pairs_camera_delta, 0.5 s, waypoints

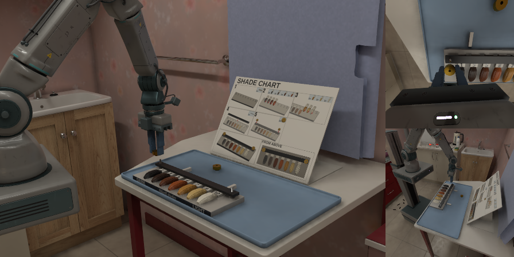R -115 69 1322, 4 96 27, 72 16 -67, 26. Base. Camera 510, -5 -96 -27

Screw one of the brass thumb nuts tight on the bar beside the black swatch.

position x=+10 y=+13 z=+11 grip=-8 | base forward=+0 left=+0 turn_left=+0.0
